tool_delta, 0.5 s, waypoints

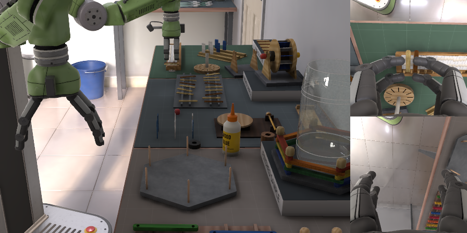R -222 373 793, 0 100 0, 99 0 11, 126, tips 18 -74 147, 18 74 147, -18 74 147, -18 -74 147. L -17 468 1675, 0 100 1, 2 -1 100, 13, tips 19 15 130, 18 -15 130, -18 -15 131, -18 15 131. Base. Camera 503, 0 39 92, 100 1 0

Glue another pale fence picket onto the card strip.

R499500500 L460313485501500542501t500500500i500500500m500501500r500500500 B500500500
